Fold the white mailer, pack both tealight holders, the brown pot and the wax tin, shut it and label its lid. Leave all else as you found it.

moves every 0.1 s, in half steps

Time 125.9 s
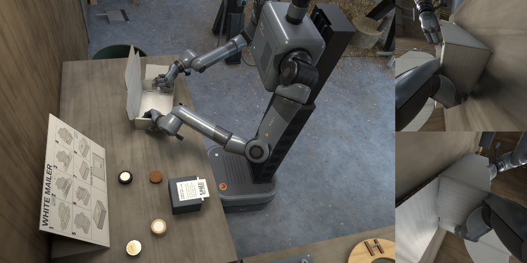C552 R476759524408539499501500400000t514531623i524549625m506545564r486543556e594724590 L472767463438578504499504400005t516464623i524443624m506443624r486442621e580718404

R496456500t502487500i502526499m500499507r500499505e507498503 L494516494i500505499
R496428498t502489500m500499507r500499505 L496516493t502492498m500502499
R496416500499500498500t501496500i501508499m500500506r500499505
R495436508498498485500t501502500m500500504r500499505
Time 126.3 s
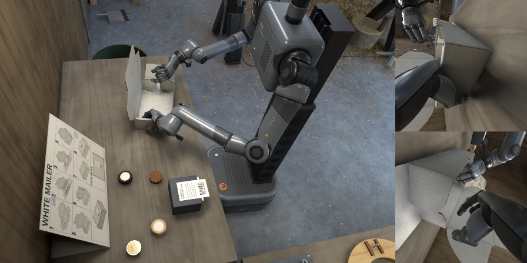C552 R476743524409540499501499400020t516521623i526572624m506543572r487541563e594723592 L472767463437578505498505400005t517464623i524443625m506442624r486442621e580718404

R495466515497496472500i500497501m500500503r500499504 Lt501492498
R494480520496494467500r500499503 L495516496
R495484519495494465500e453454547
R495482519495496465500i500499500 Li500505498
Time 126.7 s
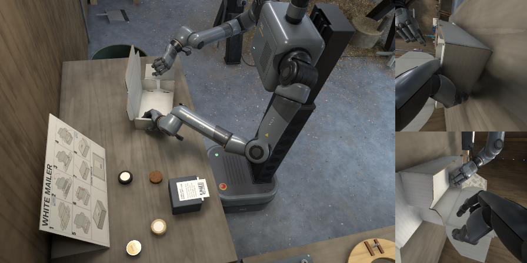C552 R476739529421561494504496400016t517523623i526570625m506543574r487540567e585714603 L472767463437578505498504400005t517464623i524443625m506442624r486442621e580717404

R496482521496496463500 L495516496
R496482521496494463500
R494484518496494467500
R495492510498496480500
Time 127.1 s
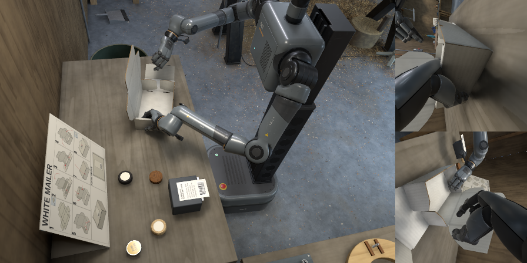C552 R476735533438578490506492400016t517523623i526569625m506543574r487540567e576704610 L472767463437578505498504400005t517464623i524443625m506442624r486442621e580717404

hold
hold
hold
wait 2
R493504497
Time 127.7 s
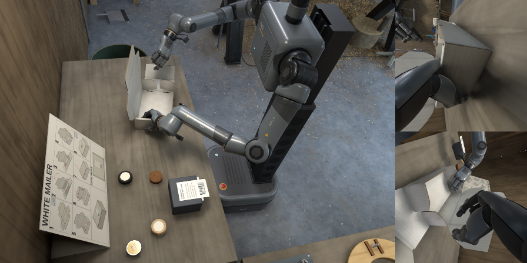C552 R476735533439579490506492401016t517523623i526569625m506543574r487540567e575703610 L472767463437578505498504400005t517464623i524443625m506442624r486442621e580717404

hold
R496504498
hold
hold
L495524496
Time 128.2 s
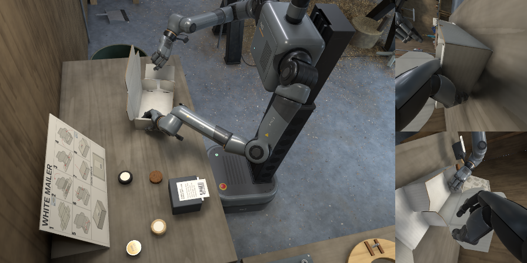C552 R476735533439579490506492401016t517523623i526569625m506543574r487540567e574703610 L472767463437578505498504400005t517464623i524443625m506442624r486442621e580717404

L495530496
L497536495
L497540495
L497540495
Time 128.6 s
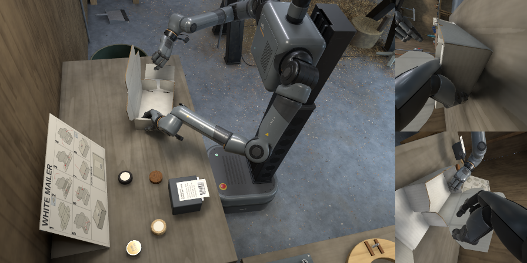C552 R477735533439579490506492401016t517523623i526569625m506543574r487540567e574703610 L472767463437578504499505400005t516465624i524443624m506442624r486442621e580717404

L497540495
hold
hold
hold
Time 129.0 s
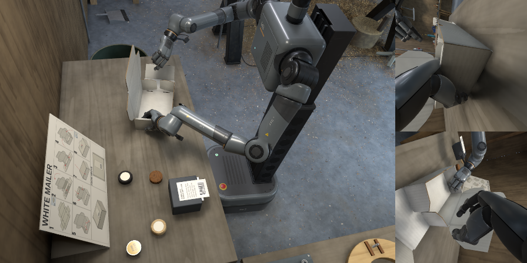C552 R477735533439579490506492401016t517523623i526569625m506543574r487540567e574703610 L472767463438578504499505400005t516465624i524443624m506443624r486442621e579717404

L495506499500500500500
hold
hold
hold
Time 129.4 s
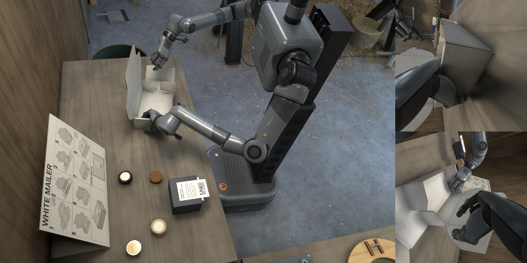C552 R476736533440579490506492401016t517523623i526569625m506543574r487540567e574703610 L471767463439579504499504400005t516465624i524444624m506442624r486442621e579717404

hold
hold
L499502498500500500500
hold
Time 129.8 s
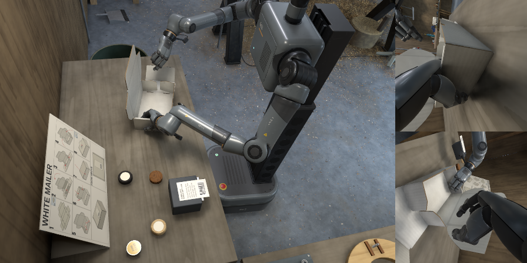C552 R476736533439579490506492401016t517523623i526569625m506543574r487540567e574703610 L471767463439579504499504400005t516465624i524444624m506442624r486442621e579717404

L500502500
hold
L500500500500500500500
hold
hold
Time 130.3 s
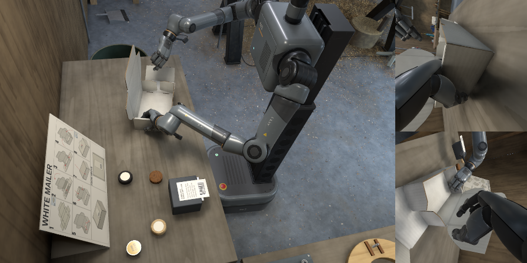C552 R476736533439579490506492401016t517523623i526569625m506543574r487540567e574703610 L471767463439579503499504400005t516465624i524444624m506442624r486442621e579717404

hold
Lt501493498i500503499m500502500
L502514499502500503500t501497499i500501500m500501500r500501500
L504532495502502508500t500501500i500499500m500500499r500499500
L506536494500502507500m500498500
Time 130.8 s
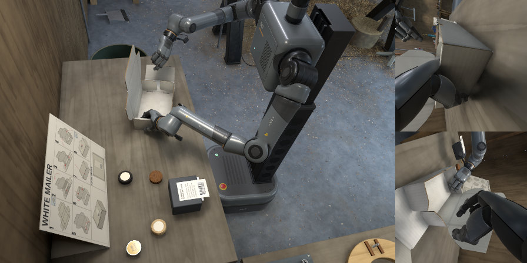C552 R476735533439579490506492401016t517523623i526569625m506543574r487540567e574703610 L471767463437577505499505400007t516467624i524443625m506442624r486442621e579717404

L506536494t500501500i500498500m500497500r500498500
Lt500501500i500497500m500497500r500497500
L503534493t501503500i501495500m500496500r500495500
Lt501509499i501486500m500491500r499490500
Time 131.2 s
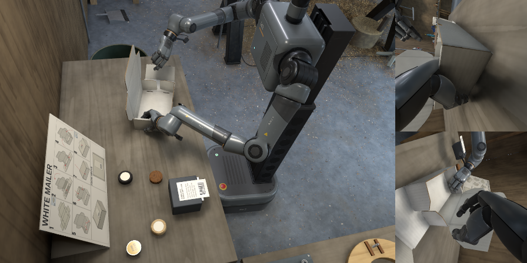C552 R476735533439579490506492401016t517523623i526569625m506543574r487540567e574703610 L471768463438578504499504400013t516470624i525442623m506438624r486438621e579717404

Lt502514499i502478500m500486500r499487500
Lt501511500i502477501m500488501
Li502480500r499493500
Li501485500
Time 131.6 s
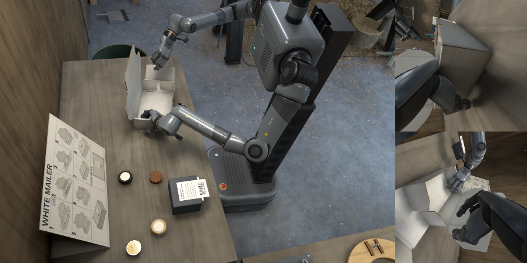C552 R476735533439579490506492401016t517523623i526569625m506543574r487540567e574703610 L471768463438578504499504400041t517482624i526423623m506425625r485425621e579717404

Li501488501
Li501493501
L502532492i500496502
L502528492i500498501
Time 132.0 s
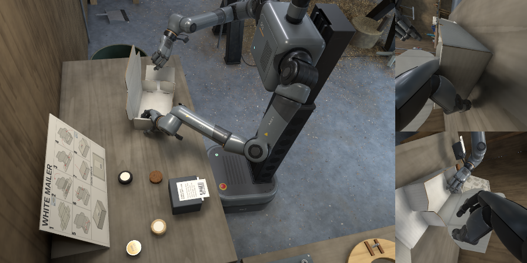C552 R476735533439579490506492401016t517523623i526569625m506543574r487540567e574703610 L471768463438578504499504400044t517482624i527418624m506425625r485424621e579718405

L502524492i500499501
L502514492i500500501
L502502492i500501501
L501488495i500503501
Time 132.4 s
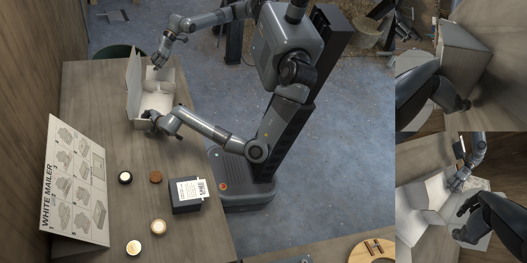C552 R476736533439579490506492401016t517523623i526569625m506543574r487540567e574703610 L472767462438578504499504400044t517482624i527419625m506425625r485424621e580717404

L502472499i500504500
L505448501i500505500
L511428503i500504499
L515412502501500502500
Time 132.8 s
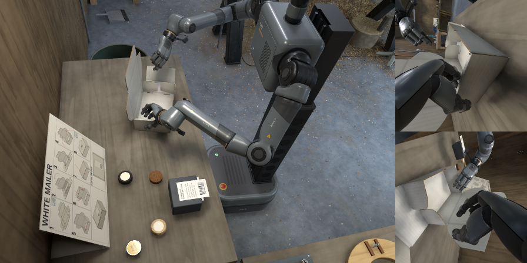C552 R476736533439579490507492401016t517523623i526569625m506543574r487540567e574703610 L473755463436577504498504400041t517482624i526424625m506425625r485424621e581716401

L522406501
L515424502503496493500
L503456505505492485500
L495476510505488481500
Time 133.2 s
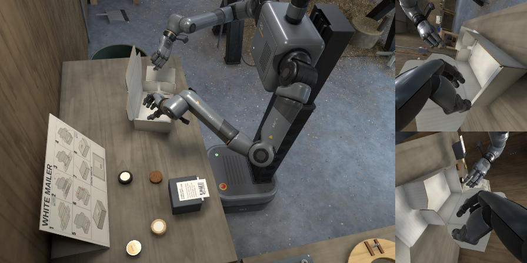C552 R476735532439579490506492401016t517523623i526569625m506543574r487540567e574703610 L476741463441581504503507400041t517482624i526425625m506425625r485424621e581713397

R498502501 L493482511506488480500
L495488508505492485500
hold
L500498500
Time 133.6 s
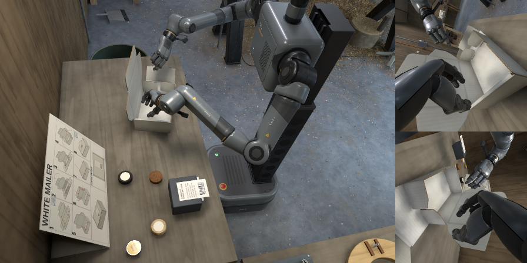C552 R476736533440579490506492401016t517523623i526569625m506543574r487540567e574703610 L475739465448585503508509401041t517482624i526425625m506425625r485424621e577712399

hold
hold
hold
hold
L504498500
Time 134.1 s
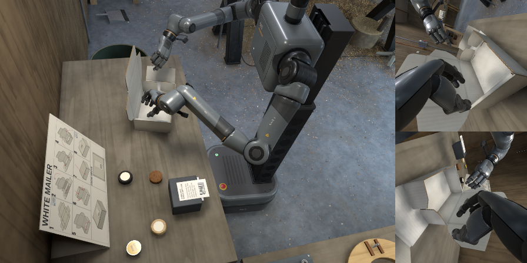C552 R476736533439579490506492401016t517523623i526569625m506543574r487540567e574703610 L475739465448585503508509401041t517482624i526425625m506425625r485424621e577712399

hold
hold
L502500499
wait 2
Rt500498501i500504501m500500503
Rt500488502i501515503m500504518r500499509
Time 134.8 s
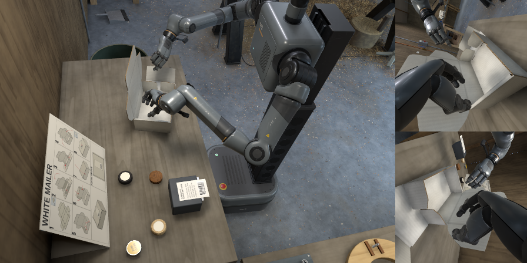C552 R476736533439579490506492401017t517523624i526570625m506543575r487540567e574703610 L476738465448585503508509401041t517482624i526425625m506425625r485424621e578712398

Rt500475501i502524501m500523540r500508534
Rt500469498i503530498m500545544r498533551
Rt500475497m500554532r496560543
Ri501513497m500543511r496555521
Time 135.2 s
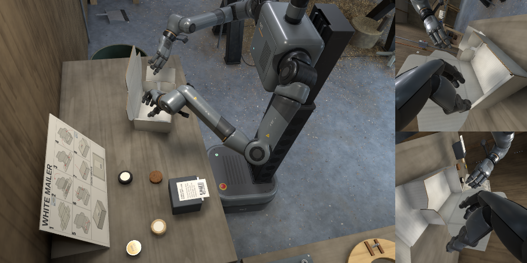C552 R476736533440579490506492401082t517493623i529601625m506583623r485568618e574703610 L476739465448585503508509401041t517482624i526425625m506425625r485424621e578712398

Rm500523501r497537503
Rm500510499r499516498
hold
R503500512497500490500t500510502i500496501m500495500r500495500 L501500506501492495500
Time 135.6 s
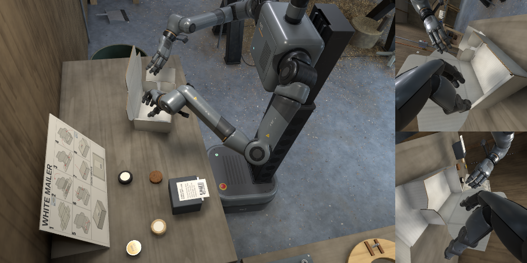C552 R476736533439579490506492401096t517488622i529604624m506606625r482606621e574703610 L476739465448585503508509401041t517482624i526425625m506425625r485424621e578712398

R510500540490500468500t500516502i499490501m500489500r501488500 L505500523507474481500e494522529
R517500567485498453500t500516501i499489500m500489500r501488500 L508500540512458469500
R519504577481496446500t500511500i499492499m500488500r501489500 L508502544513452464500
R519516577480496447500t500509500i499493499m500488500r501488500 L507504543513452467500
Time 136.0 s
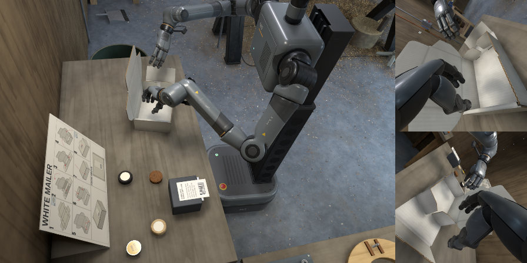C552 R480737544465592481503481402072t517505624i528592625m506594625r483593621e573697613 L478739471465594498536511407041t517482624i526425625m506425625r485424621e575717406

R517536571481496453500t500512500i499489500m500488500r501488500 L505510539513452467500
R514556566483496461500t500512500i499488500m500488500r501488500 L506522536511450468500
R511570561485498467500t500504500i499488500m500489500r500495500 L503540536508448472500
R509576541487498475500t500502500i500495500m500495500r500495500 L501558532506450475500
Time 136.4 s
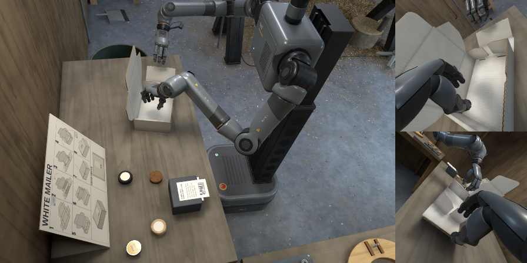C552 R484747559493595468498468405046t517516624i526579625m506579625r485579621e570700611 L480745479490599498569506428041t517482624i526425625m506425625r485424621e573722418

R503574493t500502500i500496500m500496500r500496500 L500578528504456479500
R500566458500500496500r500497500 L501592518502464485500
R500546458i500497500 L502598508500480493500
R501526474503500501500i500499500 L501586502
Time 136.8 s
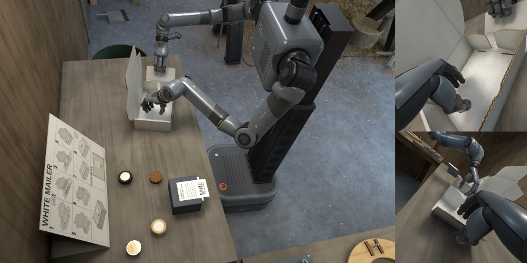C552 R484761554499594465496465406041t517518624i526575625m506575625r485576621e567706605 L480763483503600499586497449041t517482624i526425625m506425625r485424621e576726427

R501512490 L503556501501500502500
L502528499501500502500
R500500500 L503524498m500499500
L503528498
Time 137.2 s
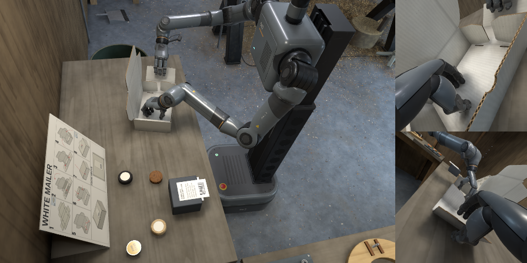C552 R485762553499594466497466406040t517518624i526575625m506575625r485576621e567706604 L480769484501600500586499449039t517482624i526426624m506426624r485424621e577727428

hold
L502528496t500499500i500498501m500498501
hold
Lt501498500i500497501m500497501
hold
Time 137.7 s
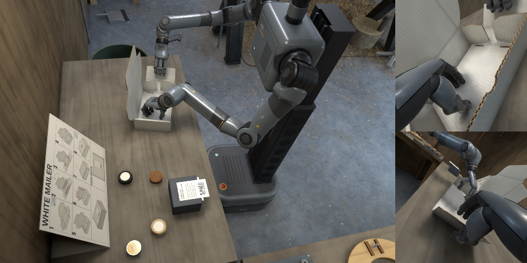C552 R485762553498594466497466406040t517518624i526575625m506575625r485576621e567706604 L480769484501600500586500449040t516483624i526427624m506426624r485424621e577727428

hold
R497502502 Li500496501m500497501
hold
Lt501497500m500496501
R496502500 Li500495501
hold
Rt500502500i500498500m500498500r500498500
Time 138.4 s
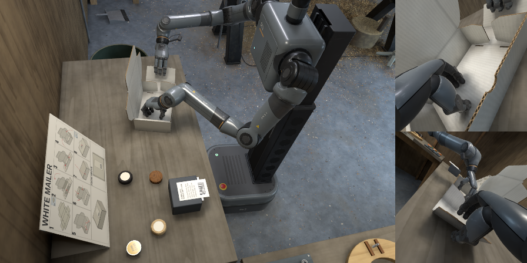C552 R485762553498594466497466406040t517518624i526575625m506575625r485576621e567706604 L480769484500600500586500449040t517482624i526426624m506425624r485424621e577727428

Rt500506500i499495500m500494500r500495500
Ri499495500r500495500 Lt501497500i500494501
Rt500505500i499494500m500494500r500495500
Rt500505500i499494500m500494500r500495500 Lm500496501
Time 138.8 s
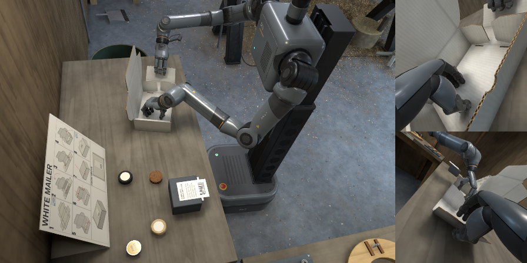C552 R485762553498594466497466406028t517524624i525568625m506568625r485570621e567706604 L480769484500600500586500449040t517482624i526426624m506425624r485424621e577727428

Rt500505500i499494500m500494500r500495500
Rt500505500i499494500m500494500r500495500 Li501494501
Rt500505500i499494500m500494500r500495500 Lt501497500
Rt500505500i499494500m500494500r500495500
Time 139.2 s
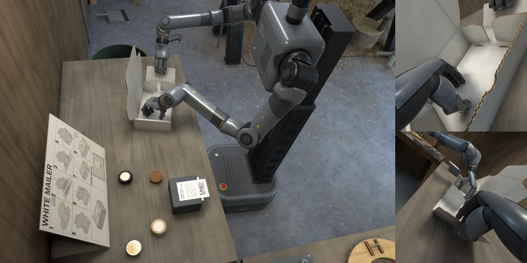C552 R485762553498594466497466406014t517530624i525561625m506561625r486564621e567706604 L480769484500600500586500449040t517482624i526426624m506424624r485424621e577727428

Rt500506500i499494500m500494500r500495500 Li501493502
Rt500506500i499494500m500494500r500494500 Lt501496500m500497502
Rt500506500i499493500m500494500r500494500 Li501493501
Rt500506499m500495499r501494500 Li501492501m500498501
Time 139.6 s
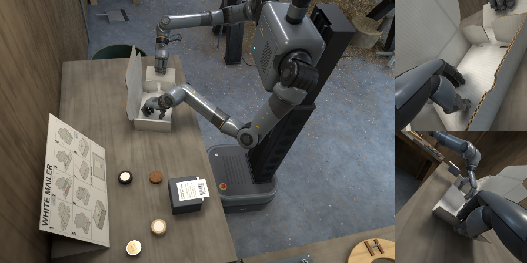C552 R485762553498594466497466406002t517536624i524554626m506554625r487557621e567706604 L480769484500600501586501449039t517480624i526427625m506424625r485424621e578727428

Rt500502499i500497499m500499499r501494500 Lt501498500m500499501
Rt500507497i500496497m500498498r501492500 Li501491501
Rt501512496i499493497m500496498
Rt501515495i499492497r500497499 Lt501499500i501491500
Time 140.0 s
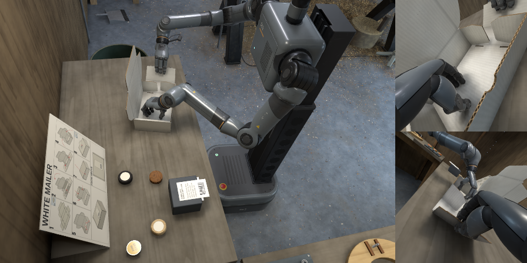C552 R485762553498594466497466406000t517536624i524553625m506553624r487552622e567706604 L480769484500600500586500449039t517480624i526426625m506424625r485424621e578727428

Rr500495498 Lm500500501
Li501490500
Lt501499500
R495492491503500498500 Li500496500
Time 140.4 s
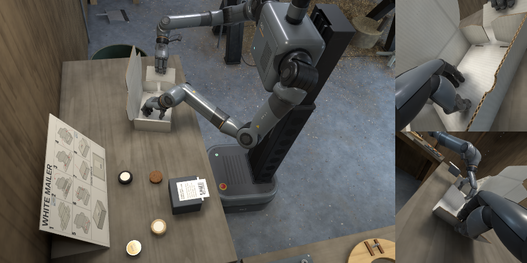C552 R485762553498594466497466406000t517537624i524552625m506553625r487552622e567706604 L480769484500600500586500449042t517481624i526421625m506424625r485424621e577727428

R492470472511502498500 Lt501499499
R494454459518502499500 Li500498500
R494450459521500499500 Li500499500m500500501
R492454460521500499500 Lt500496500i500501500m500501500
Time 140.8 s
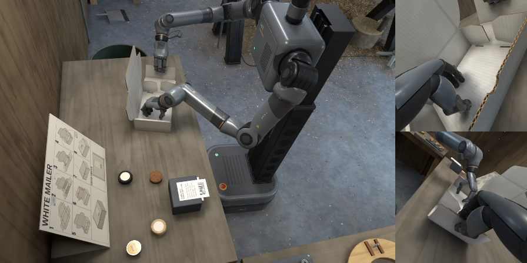C552 R485753545499598479497479402000t517537623i524552625m506553625r487552623e565703607 L479769484499600500586501449042t517482623i526421625m506425624r485424621e577727428

R493456457518502499500t502514496i500494498r500494497 Lt500489499i500505499m500503499
R493458450518502499500 Lt501482497i499510499m500505499
R493464446515500498500 Lt501479496i499512499m500506499
R492472444513500499500 Lt502483496i499511499m500503499
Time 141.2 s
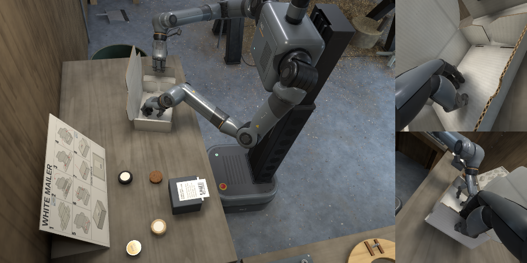C552 R484744536500600491496492400000t517537624i524552625m506553625r487553623e559699606 L479769484500600501586501449021t518465620i526425624m506430623r485424621e577727428

R494476443512500500500 Lt499513503i500501501m500496501
R494482443510500501500 Lt499518504i500500501
R494488448508500502500
R494496455505500501500t502513495r501492496 Lt499512502m500497501
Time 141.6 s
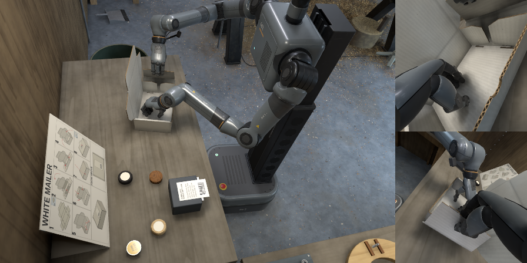C552 R484741526500600499496499400000t517537624i524552625m506553625r487553623e552698602 L479769484499600501586501449031t518473622i526424624m506426624r485424621e577727428

R493502462 L506528494t499512502
Lt499513502i500502501
R496506512495502499500 Lt499514501
R495510538488502500500 Lt499515501m500497501
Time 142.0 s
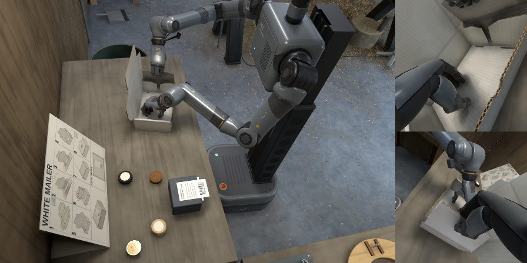C552 R484740523500600499496499400000t517537623i524552625m506553625r487553623e551699600 L479769484500600501586501449038t517479623i526424625m506425625r485424621e577727428

R496514551484500500500 Lt499514500m500498500
R496514547484500500500e533498524 Lt499510500i500502500
R496512524e520498514 Lt499507500
Re508500505 Lt499503500
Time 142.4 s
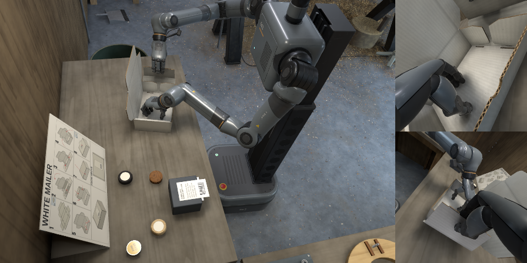C552 R484742530500600491496491401000t517537623i524552625m506553625r487552622e556698605 L479769484499600501586501449047t517488623i526425625m506424625r485424621e577727428

Lt499501500
Lt499499500
R494506501t502511497i500496498m500499499r500493497 Lt499498500
R495506510496500500500t501504499i500498499m500499500r500497499 Lt499497500
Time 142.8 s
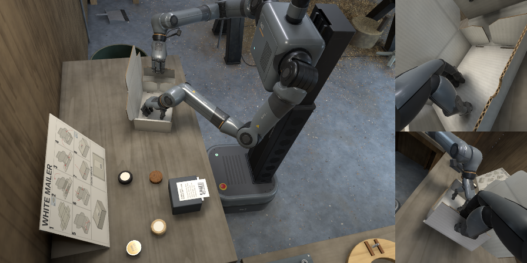C552 R484742531500600491497491401000t517537623i524552625m506553625r487553623e556698605 L479769484500600501586501449047t517488623i526424625m506423625r485424621e577727428

R494504518491500501500t500499500i500501500m500501500r500501500 Lt500496500i500503499m500501500
R494496518489502502500t500499500i500501500m500501500r500501500 Lt500495500
R496484512488502500500t500498500i500502500m500502500r500502499 Lt500494500m500502500
R497468511479504501500t500498500i500502500m500503500r500502499 Lt500493501i500504500
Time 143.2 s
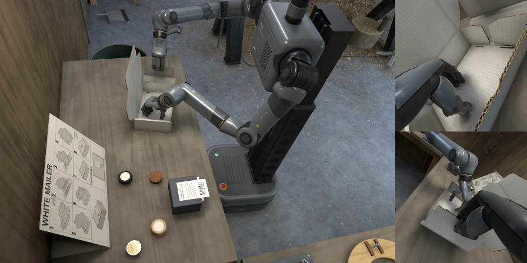C552 R484739533499598482496482402004t517534624i524554625m506555625r487555622e559698606 L479769484500600500586500449047t517488624i526424624m506423624r485424621e577727428

R497458514471508501500t500495500i501506500m500506500r500504499 Lt500491501
R495476534472518503500t500490500i501513500m500512500r499514499 Lt500490500m500503501
R495506557479528503500t500486500i502517500m500514500r498519500 Lt500490500i500505500
R494526571483534503500t500483500i502519500m500518500r498520499 Lt500490499
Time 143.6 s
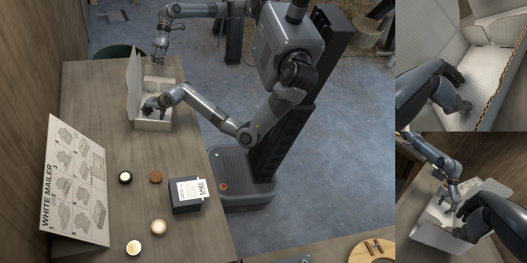C552 R483735541491593465482464409028t517523624i525568625m506568625r485570622e569700610 L479769484501600500586499449045t517485625i526423625m506425625r485424621e577727428

R493534574483536503500t500483500i502517500m500516500r499512500 Lt500489499i499506500
R493542570483536503500t500490500m500512500r499510499
R493554565485534502500t500496500 Lt500489498
R494578541491522501500e536526485 Lt501490498i499506499m500501500
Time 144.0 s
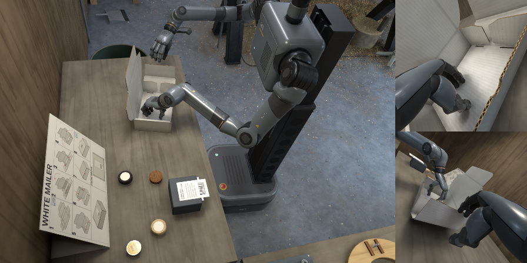C552 R482744556479588458461453421055t517511624i527582625m506582625r484582621e584705610 L479769484500600500586500449038t516479624i526424625m506426625r485424621e577727428

R495596515496510500500r500501500e512530477
R496572500500504500500
R496528498 Lt501499500
Lt501500500m500499500
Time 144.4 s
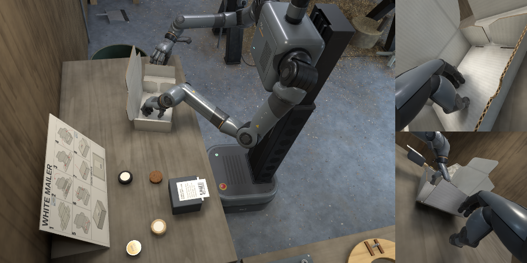C552 R482756556477588458459452422055t517511624i527582625m506582625r484583621e585709607 L479769484500600501586501449033t517475623i526425625m506426624r485424621e577727428

Lt501501501
Lt501503501m500498501
Lt501504501
Lt501505501
R499500498 Lt501507501
Lt501508501m500497501
